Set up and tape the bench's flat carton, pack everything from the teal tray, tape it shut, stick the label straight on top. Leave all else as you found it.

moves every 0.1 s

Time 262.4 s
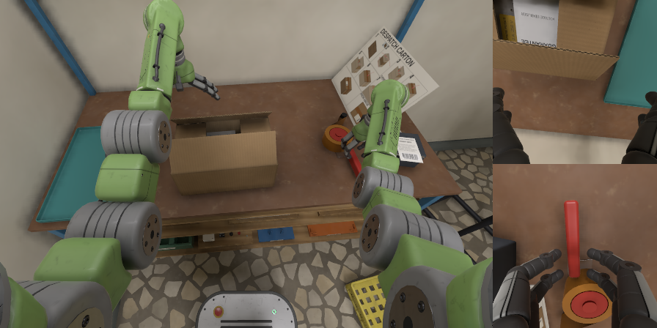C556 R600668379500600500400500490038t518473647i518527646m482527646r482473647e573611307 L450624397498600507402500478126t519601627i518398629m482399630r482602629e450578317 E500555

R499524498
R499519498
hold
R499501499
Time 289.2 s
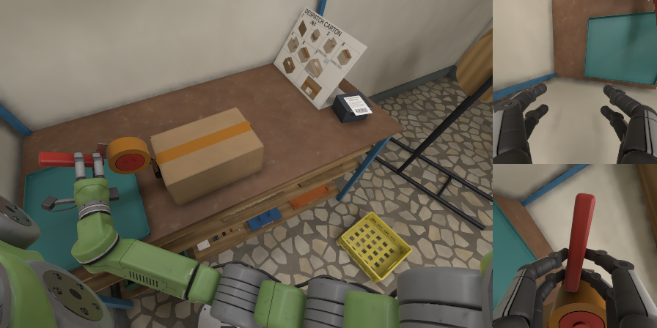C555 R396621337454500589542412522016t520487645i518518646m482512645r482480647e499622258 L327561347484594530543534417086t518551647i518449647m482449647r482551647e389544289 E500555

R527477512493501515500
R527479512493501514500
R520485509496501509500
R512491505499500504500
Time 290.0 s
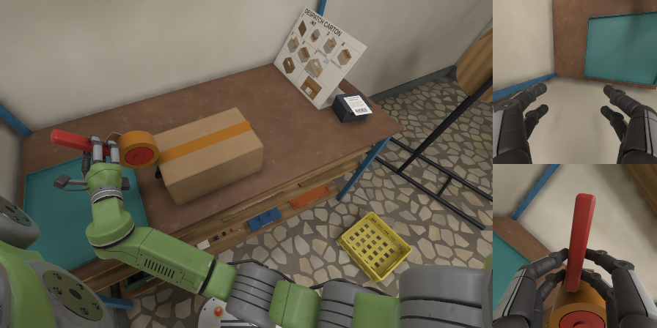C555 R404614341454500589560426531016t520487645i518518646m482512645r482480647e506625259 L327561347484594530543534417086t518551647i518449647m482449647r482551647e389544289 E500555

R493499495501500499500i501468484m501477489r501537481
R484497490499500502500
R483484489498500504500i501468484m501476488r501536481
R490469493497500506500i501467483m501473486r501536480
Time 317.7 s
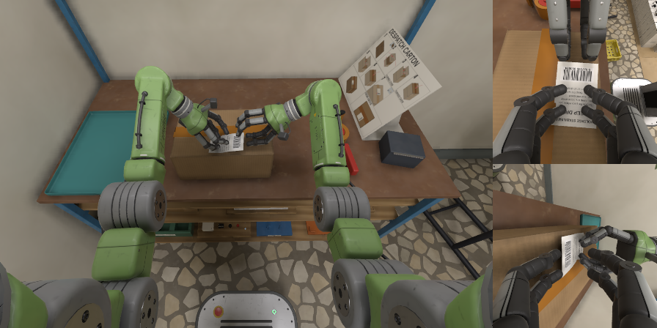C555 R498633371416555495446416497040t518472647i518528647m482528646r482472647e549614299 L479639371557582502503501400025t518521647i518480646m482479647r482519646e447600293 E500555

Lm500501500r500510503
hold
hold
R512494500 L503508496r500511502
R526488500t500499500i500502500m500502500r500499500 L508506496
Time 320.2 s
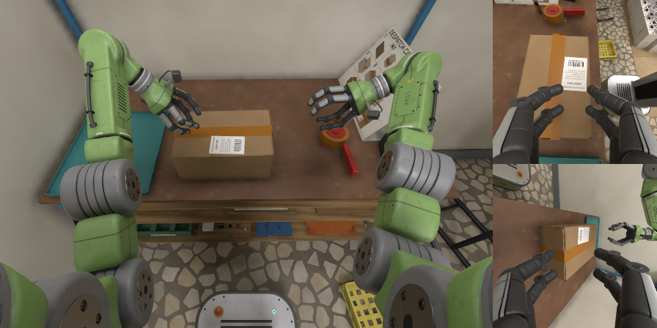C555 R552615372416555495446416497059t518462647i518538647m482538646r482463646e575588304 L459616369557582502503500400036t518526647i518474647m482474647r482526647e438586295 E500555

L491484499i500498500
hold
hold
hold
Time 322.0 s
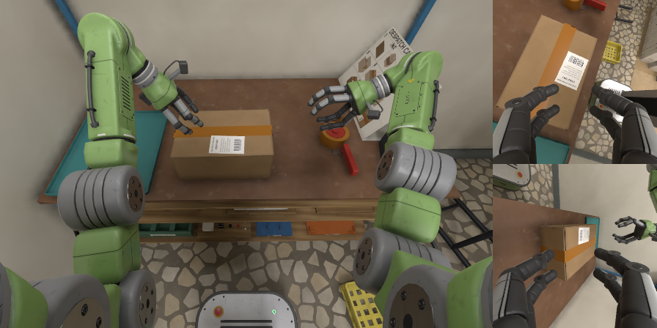C555 R552615372416555495446416497059t518462647i518538647m482538646r482463646e574587304 L461612364546589505533488406049t518533647i518468647m482468647r482532647e443583289 E500555

L510506488495481507500t500506500i500494500m500494500r500507500
L511508487496481507500t500502500i500498500m500498500r500502500
L510509487498480506500t500507500i500493500m500493500r500507500
L511510487499480506500t500502500i500497500m500497500r500502500
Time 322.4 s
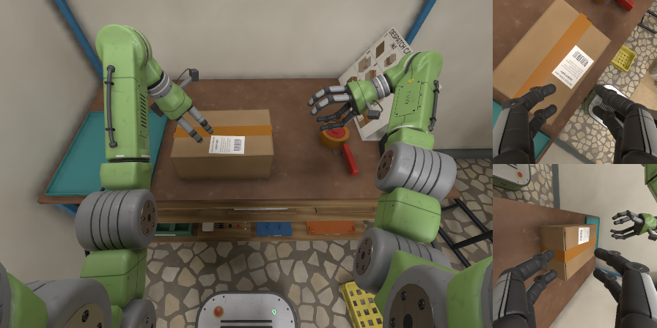C555 R552615372416555495446416497059t518462647i518538647m482538646r482463646e575587304 L465615360535593512559488420059t518538647i518463647m482463647r482537647e448590283 E500555

L511511487500480505500t500507500i500493500m500493500r500507500
L511512487501481505500t500502500i500497500m500497500r500502500
L510513487503481504500t500507500i500493500m500493500r500507500
L510514487504481504500t500502500i500497500m500497500r500503500
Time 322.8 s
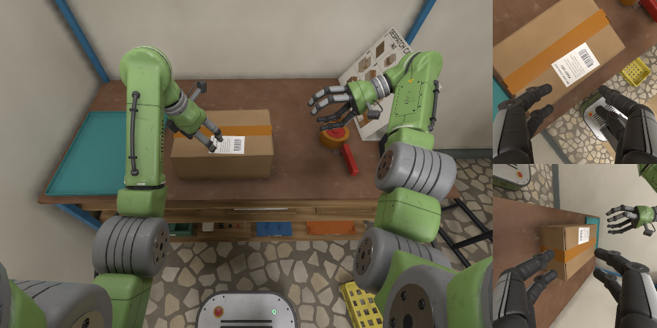C555 R552615372416554495446416497059t518462647i518538647m482538646r482463646e574587304 L470621355522595523582495443073t518545647i518456647m482456647r482544647e452599275 E500555

L510516487505481503500t500506500i500493500m500493500r500507500
L510517487507482502500t500503500i500497500m500497500r500503500
L510518487508482501500t500507500i500493500m500493500r500507500
L510519487508483501500t500503500i500497500m500497500r500503500
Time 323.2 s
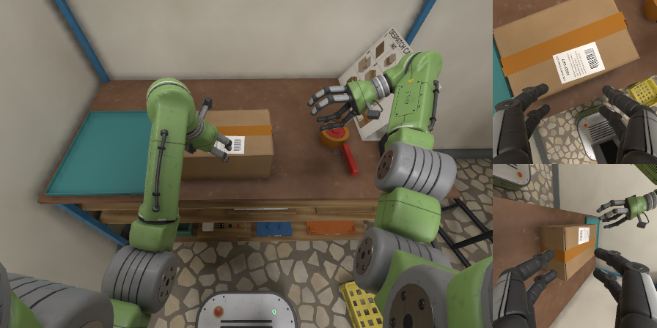C555 R552615372416554495446416497059t518462647i518538647m482538646r482463646e574587304 L474628350512592537594502466084t518550647i518450647m482450647r482550647e454610264 E500555

L510521488509484500500t500506500i500493500m500493500r500507500
L510522487511484499500t500502500i500498500m500498500r500502500
L510524487512484498500t500506499i500494499m500494499r500507499
L510525487513485497500t500501499i500498499m500498499r500502499
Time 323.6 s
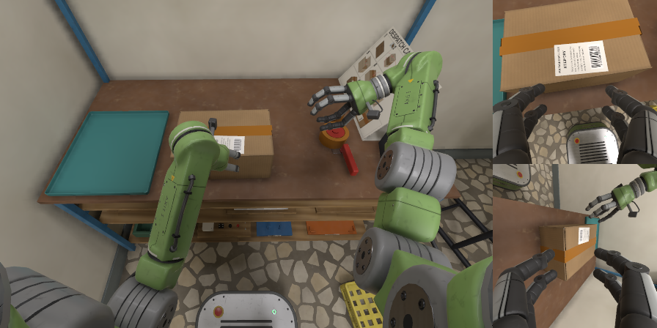C555 R552615372416554495446416497059t518462647i518538647m482538646r482463646e574587304 L478637346503585552599504489094t518555646i518445647m482445647r482555647e453620252 E500555

L510529487513487496500t500506500i500493500m500493500r500507500
L508530488513488496500i500495500m500495500
L505521492509493498500
L502508496504497499500
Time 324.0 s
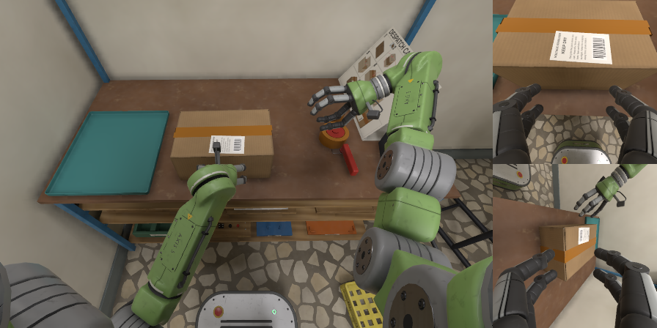C555 R552615372416555495446416497059t518462647i518538647m482538646r482463646e575587305 L482646343498577564600500503104t519560647i518440647m482440647r482561647e449627240 E500555

L500500499
hold
hold
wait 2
L498499499
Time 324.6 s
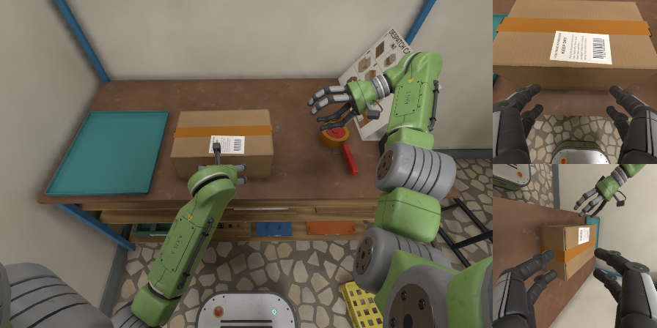C555 R552615372416555495446416497059t518462647i518538647m482538646r482463646e574587304 L481646343498577564600500503104t519560647i518440647m482440647r482561647e448627239 E500555

hold
L499499499
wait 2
L497509502
L495519506
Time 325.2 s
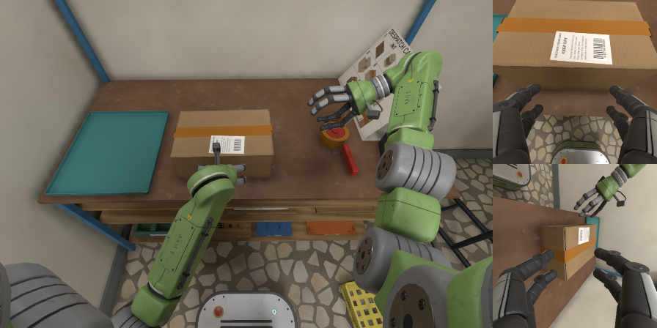C555 R552615372416555495446416497059t518462647i518538647m482538646r482463646e574587304 L481647343498577564600500503104t519560647i518440647m482440647r482561647e448627239 E500555

L493527510500501500500
L493529514
L494521517
L497510518
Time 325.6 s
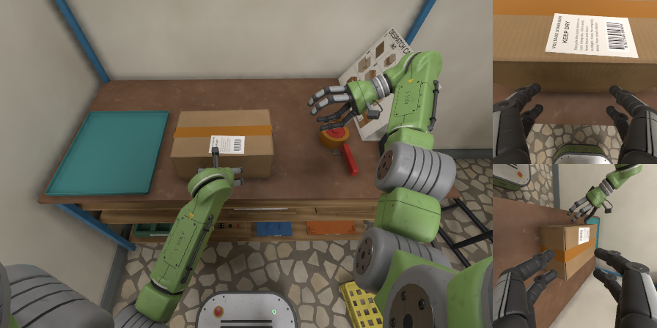C555 R552615372416555495446416497059t518462647i518538647m482538646r482463646e575587304 L479658349498577564600500502104t519560647i518440647m482440647r482561647e449630241 E500555

L499502517
L499500517
L498499526
L498499534
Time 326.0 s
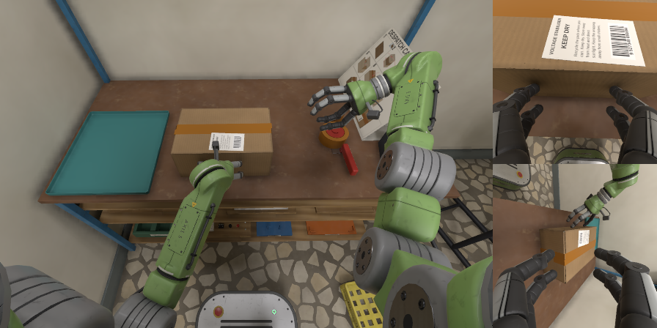C555 R552615373416555495446416497059t518462647i518538647m482538646r482463646e575588306 L478659357498577564600500502106t518560647i518439646m482440647r482561647e452630248 E500555

L499499539t501500500
L499499539
L499499538
L498499536i500502501
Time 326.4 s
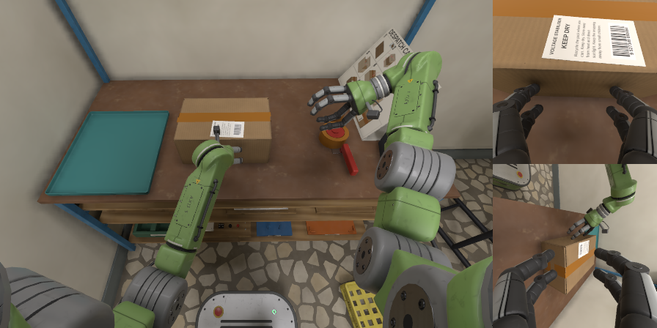C555 R552615373416555495446416497059t518462647i518538647m482538646r482463646e574588305 L478659369498577564600500502106t518561646i518439646m482440647r482561647e455629260 E500555

L498499536t502500500
L498499537
L499499537
L499499537
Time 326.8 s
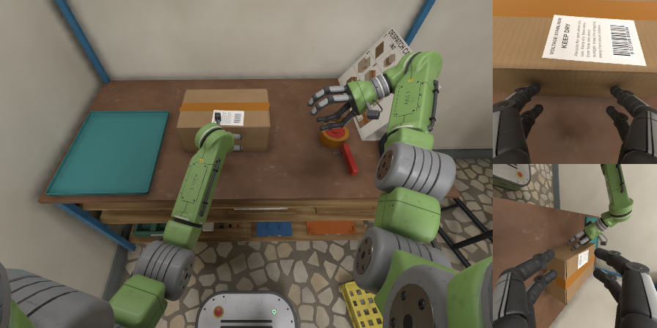C555 R552615373416555495446416497059t518462647i518538647m482538646r482463646e574588305 L477659385498577564600501502106t518561646i518439647m482440647r482561647e458626273 E500555

L499499537t501499501
L498499537
L498498537t501499501
L498499535
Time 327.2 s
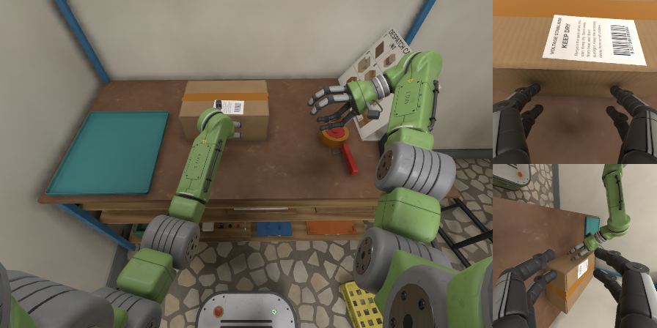C555 R552615372416555495446416497059t518462647i518538647m482538646r482463646e574587305 L477659400498577564600501502106t518561647i518439647m482440647r482561647e460621285 E500555

L498499529
L498499522
L499498512
Lt501498500
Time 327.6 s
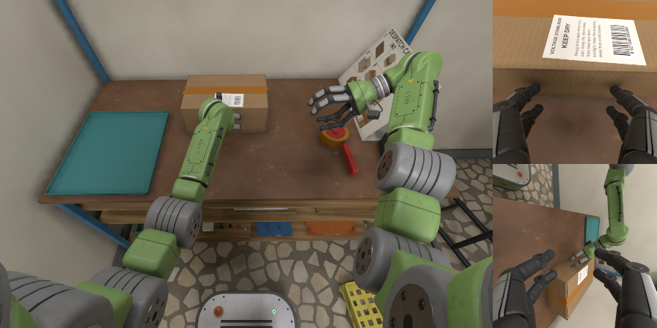C555 R552615372416555495446416497059t518462647i518538647m482538646r482463646e574587304 L477659408498577564600501502106t519561647i518439647m482440647r482561647e461617293 E500555

L499499502
hold
R501499500499501500500t500501500i500498500m500498500r500502500 L499498500
R509500503494508504500i500499500m500499500r500501500 L499494491
R517502506487515508500 L500488481
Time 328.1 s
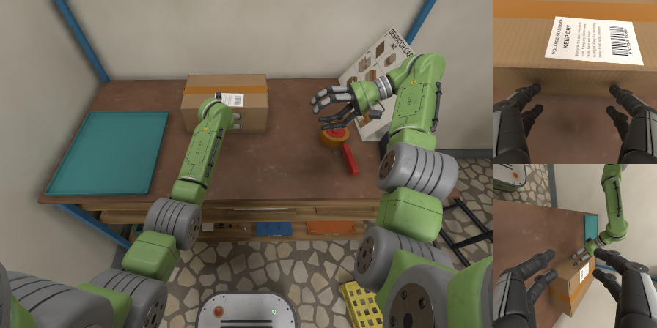C556 R554615373414551497449414505058t518463647i518537647m482537646r482463646e576588304 L477658405498577564600500502104t519560647i518440647m482440647r482561647e461617291 E500555

R523502507484519510500t500504499i500494499m500494499r500506499 L501477477
R524501506484520509500t500502500i500498500m500498500r500501500 L500464481t499501500i500499500
R524501506484521509500t500504500i500495500m500495500r500505500 L498455486
R523502507484521510500t500500501i500500501m500500501r500500501 L493454488
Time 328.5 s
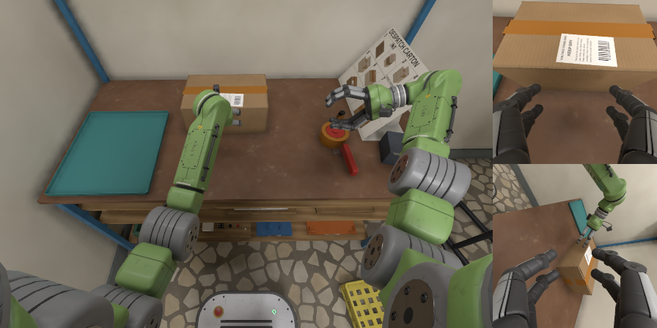C555 R564616377409540512467414538050t518466646i518533646m482533646r482467646e582590303 L477643399499576565600500502105t519560647i518440647m482440647r482561647e460617286 E500555

R522502508484520510500 L479463485499504502500
R522502508483520510500t500501500e511512493 L465476481499508503500e493496496
R522501507483520509500t500501500 L454487477499511504500
R522501507484520509500i500499500m500499500r500501500 L450490475499511504500
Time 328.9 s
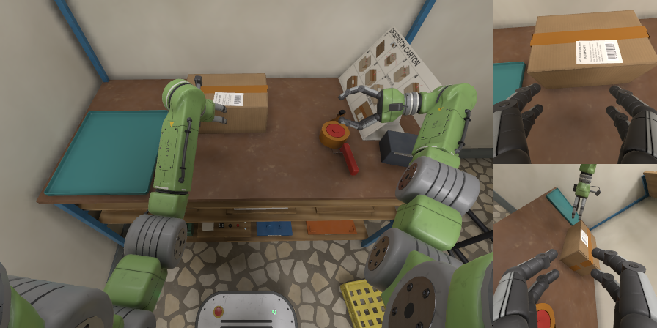C555 R574616381410532528493424564051t518467647i518534647m482534647r482466647e587594299 L463633391502577564599504491105t518560647i518440647m482440647r482561647e455616281 E500555

R522500507484521510500t500501500 L448491474499511505500
R522502507484521510500t500502500i500498500m500498500r500502500 L448492474499511505500
R523502507484520510500t500504499i500494499m500494499r500506499 L449493475498512505500
R522502508484520509500t500502500i500498500m500498500r500502500 L449493475498512505500
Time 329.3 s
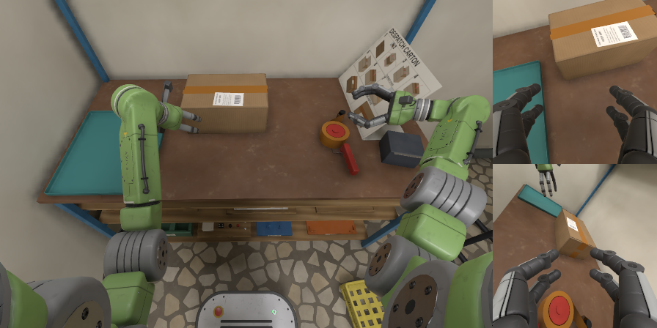C555 R584617386416528546523442578045t518469646i518530647m482530646r482470647e589596296 L442630382507578562596511475105t518560647i518440647m482440647r482561647e447617275 E500555

R522501508484520509500t500504499i500494499m500495499r500505499 L448492475499511505500
R521501508484520510500t501500500i500499500m500499500r500501500 L448493474499511505500
R522501507483521510500t500501500 L448492475499511505500
R522501507483521509500t500499500i500500501 L449492475498511505500
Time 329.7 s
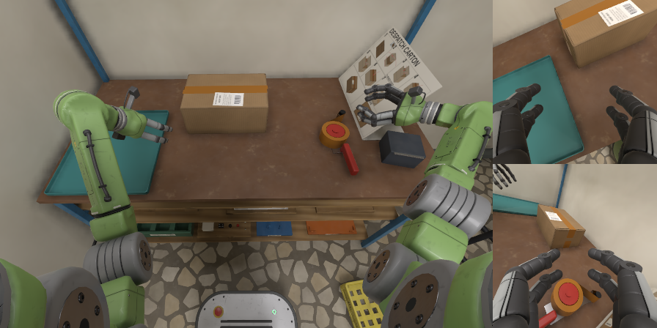C555 R594618390428531562552466578041t519471646i518528647m482528646r482472646e590597292 L422627372512579560590517460105t518560647i518440647m482440647r482561647e440616271 E500555

R522500508484520509500t500504499i500494499m500495499r500505499 L449492475498511505500
R522500509484520510500t500502500i500499500m500499500r500501500 L449492475498511505500
R522501509484520510500t500503499i500495498m500495499r500505499 L449493475499511505500
R522500508484521509500t500500501i500501501m500500501r500500501e499498498 L449492476499511505500
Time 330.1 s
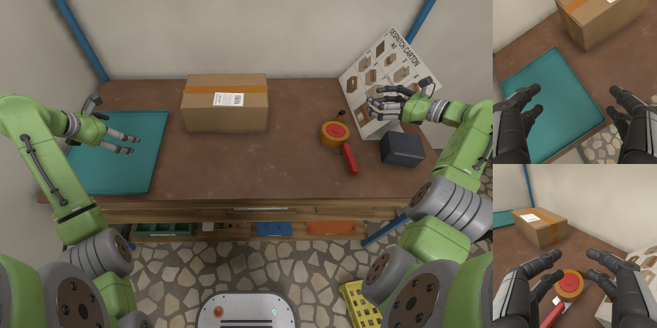C555 R602619394439536571573489568036t518473646i518525646m482526646r482474646e590596290 L404625363515581557582522447105t518560647i518440647m482440647r482561647e431612271 E500555

R522500508483520509500t500501500i500497500m500497500r500503500e499497500 L450492475499511505500
R522499508483520509500t500505499i500492498m500493498r500507498 L450492475499511505500
R522500509483520509500t500501500i500499500m500499500r500501500e501495505 L450493475499511505500
R522501509483521509500t500501501i500502501e502494507 L449493476498511505500
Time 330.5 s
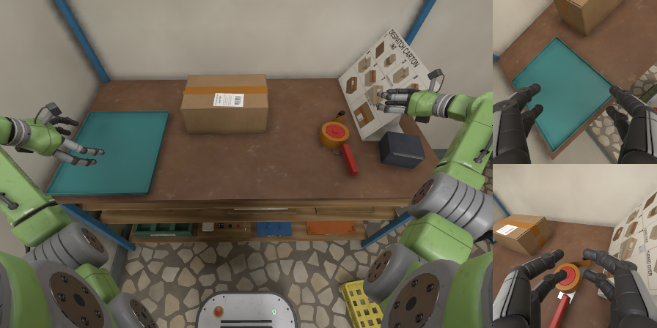C555 R612620397455547576589514544028t518476645i518520645m482521645r482479645e590595291 L384622353519582553571526435105t518560647i518440647m482440647r482561647e421606271 E500555

R522500510484521509500e502490509 L450492476498511505500e466488506
R522499510484520509500t500501501i500501501m500501501r500499501 L450492476499511505500e465488505
R521501509483520509500t500501500e506487514 L450493475499511505500e466484502
R521498509484520509500i500499500 L451491476499510505500e467478501
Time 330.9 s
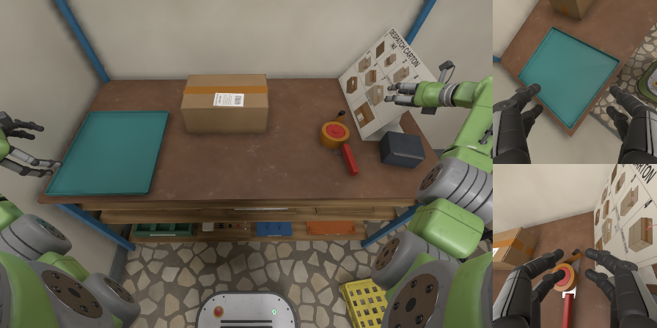C555 R622621402469559574593534512031t519476647i518524647m482524647r482476647e593588295 L363619343522585549557529424105t518560647i518440647m482440647r482561647e407599272 E500555

R518501507486517508500t500501500m500499500r500501500 L460494479499509504500
R514498505489513505500 L470494484500506504500
R508500502494507503500 L484497490500503502500
hold
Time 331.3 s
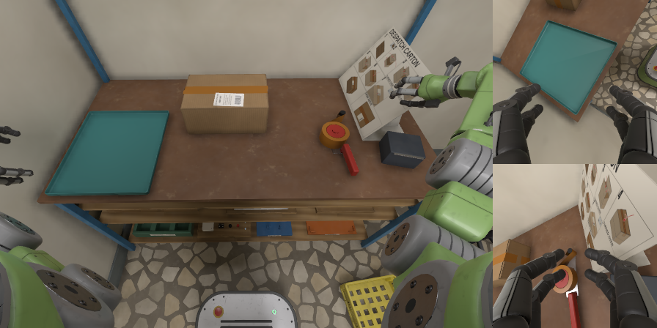C555 R628621404476568569590543489030t519477647i518523647m482523647r482477647e595581300 L350617336523586546548531418105t518560647i518440647m482440647r482561647e398593272 E500555

hold
R501498499500500499500 L501499499500500501500
R500499499
hold
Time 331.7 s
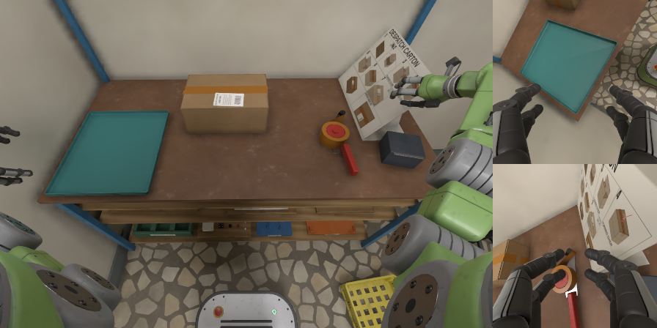C555 R628621404477568569590542489030t519477647i518523647m482523647r482477647e595581300 L350617336522586546548531418105t518560647i518440647m482440647r482561647e398593272 E500555

hold
hold
L501499500
hold
hold
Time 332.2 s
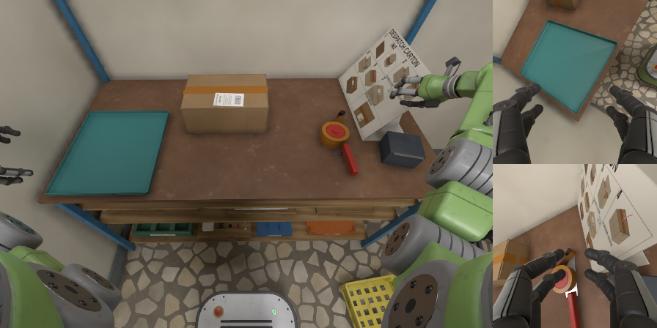C555 R628621404477568569590542489030t519477647i518523647m482523647r482477647e595581300 L350617336522586546548531418105t518560647i518440647m482440647r482561647e398593272 E500555

hold
R500497499 L501498499
R500492499 L501492499
R500485498e500500501 L501485499e500488501
R500488498e500501501 L500488498e500489501
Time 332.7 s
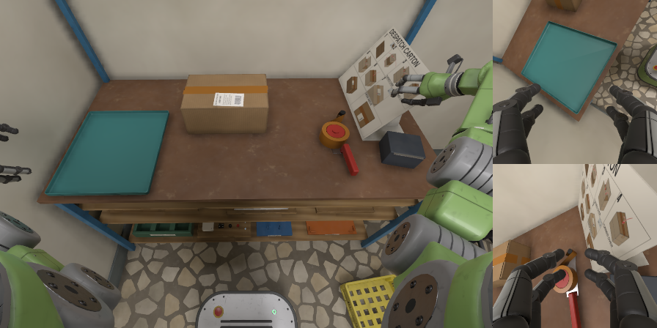C555 R628619404477568569590542489030t519477647i518523647m482523647r482477647e595581300 L350615337522586546548531418105t518560647i518440647m482440647r482561647e398591272 E500555

R500494498e500499501 L500494498e500495501
R500497499e500497501 L500498499e500498501
R500496500e500494502 L500497499
R500495499e500495501 L500494499e500495501
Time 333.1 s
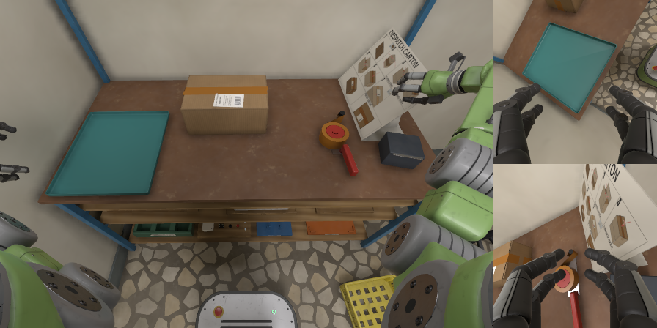C555 R628618404477568569590542489030t519477647i518523647m482523647r482477647e595582300 L350614337522586546548531418105t518560647i518440647m482440647r482561647e398590272 E500555

R500494499e500496501 L500494499e500496501
R500497498e500496501
R500495499e500492501 L501495499
R500492499e500490501 L501492499
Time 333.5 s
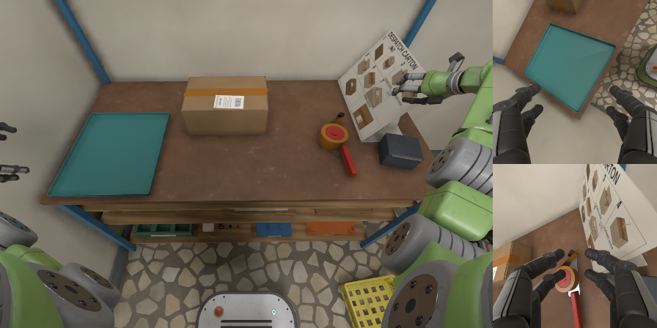C555 R628618404477568569590542489030t519477647i518523647m482523647r482477647e595581300 L350614337522586546548531418105t518560647i518440647m482440647r482561647e398590272 E500555

R500490498e500493501 L500490499e500492501
R500493498e500496501 L500493498e499495501
Re500498501 Le500498501
R500497499 L500498499
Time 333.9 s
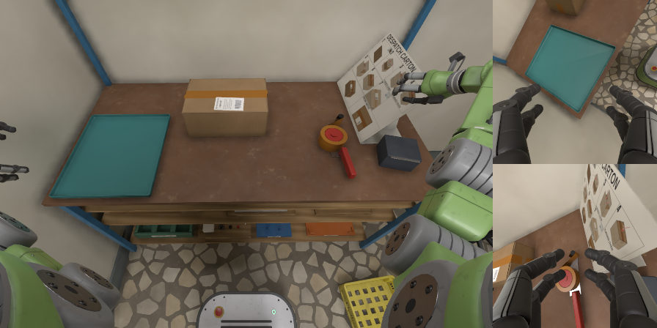C555 R628618404477568569590542489030t519477647i518523647m482523647r482477647e595581300 L350614336522586546548531418105t518560647i518440647m482440647r482561647e398590272 E500555

Re500498501 Le500499501
hold
hold
hold
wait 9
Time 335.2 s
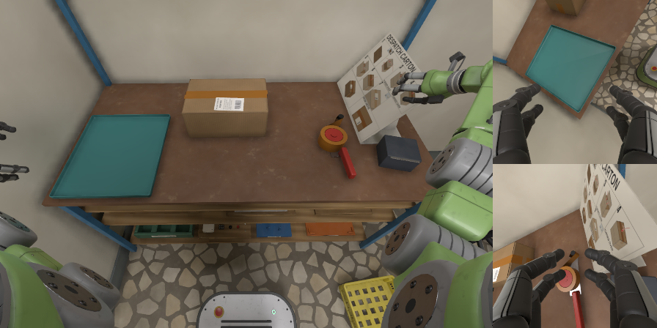C555 R628618404477568569590542489030t519477647i518523647m482523647r482477647e595581300 L350614337522586546548531418105t518560647i518440647m482440647r482561647e398590272 E500555

B501498501
B504492503
B508485505
B509484505
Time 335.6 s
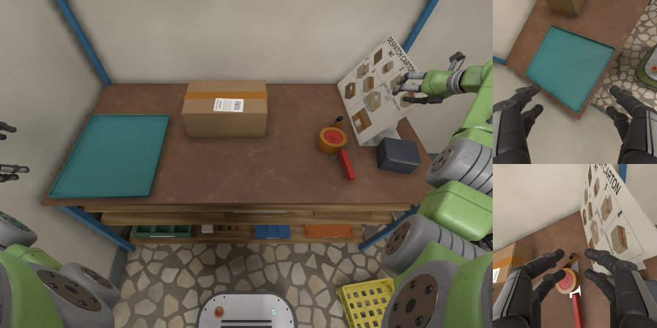C555 R629617405477568569590542489030t519477647i518523647m482523647r482477647e596581300 L351614337523586546548531418105t518560647i518440647m482440647r482561647e398590273 E500555

hold
hold
B500499500
B501498501
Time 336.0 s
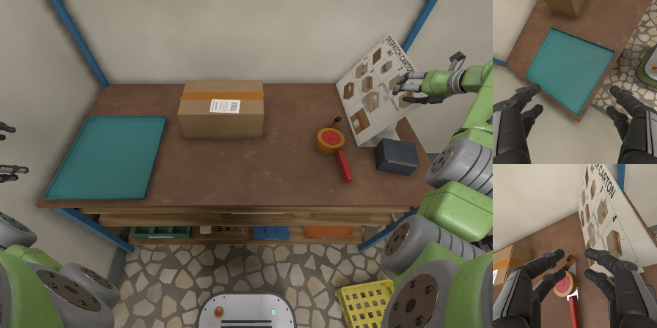C555 R628617404477568569590542489030t519477647i518523647m482523647r482477647e595581300 L350614336522586546548531418105t518560647i518440647m482440647r482561647e397590272 E500555

B501497501
B502496501
B503494501
B504493502
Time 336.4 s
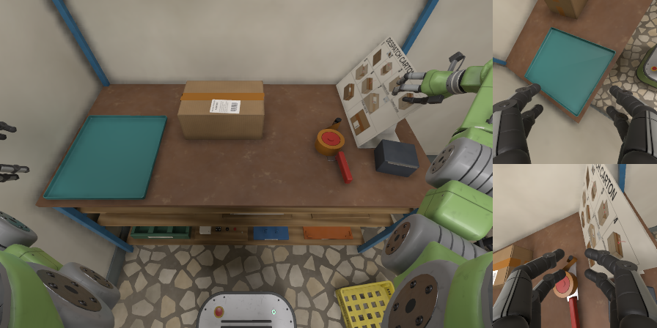C555 R628618404477568569590542489030t519477647i518523647m482523647r482477647e595581300 L350614337522586546548531418105t518560647i518440647m482440647r482561647e397590272 E500555

B504493502
B504493503
B504492503
B505491503
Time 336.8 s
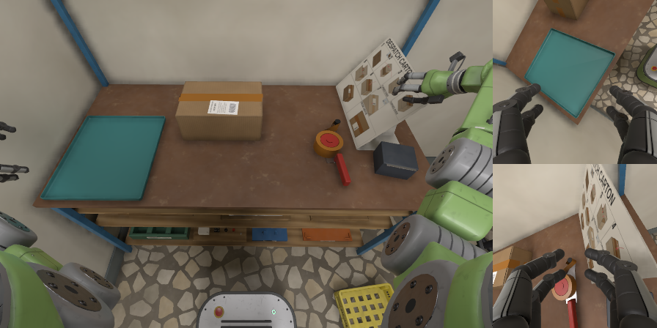C555 R628617404477568569590542489030t519477647i518523647m482523647r482477647e595581300 L350614336522586546548531418105t518560647i518440647m482440647r482561647e398590272 E500555

B505491503
B505491503
B505490503
B505490503
